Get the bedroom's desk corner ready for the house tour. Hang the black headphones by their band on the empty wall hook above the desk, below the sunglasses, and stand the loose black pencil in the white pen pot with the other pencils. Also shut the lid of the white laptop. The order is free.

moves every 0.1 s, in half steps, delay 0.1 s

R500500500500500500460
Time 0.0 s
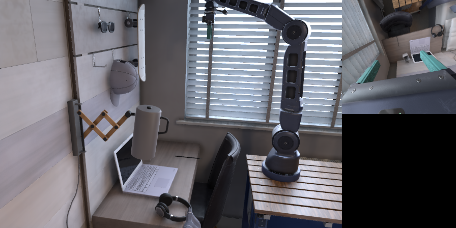C518 R554519658500600500481500402110e649507591

R492522504500500500460
R478558507500500500460
R464602513
R454638518500500500460
R450660521500500500460
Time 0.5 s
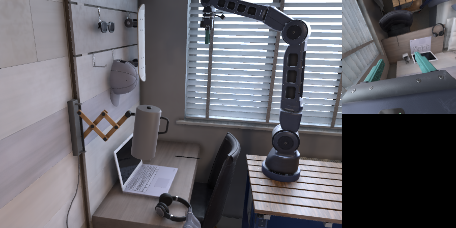C518 R549531659500600500481500402064e648507591

R450670521500500500476
R455674520
R460676518
R464678517
R469680517
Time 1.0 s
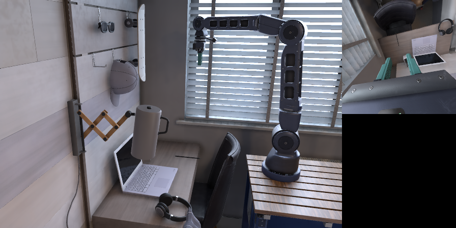C518 R541560663500600500481500402040e645508592

R473680516
R480682516
R484682516
R488682515
R493682514
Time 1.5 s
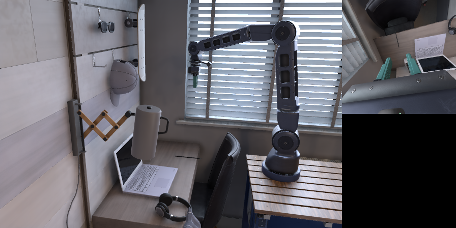C518 R536599666500600500481500402040e635509596

R495682513
R501682511
R505682510
R508682509
R512682508
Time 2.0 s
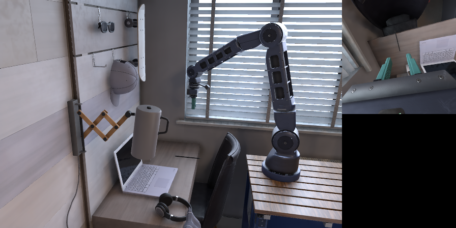C518 R536634669500600500481500402040e622512602

R514682507
R518682508
R521682507
R521682505
R524680504
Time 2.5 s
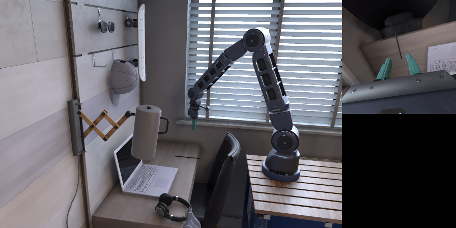C518 R539669670500600500481500402040e603519612

R524680504
R525678502
R523674501
R521656501
R515632501
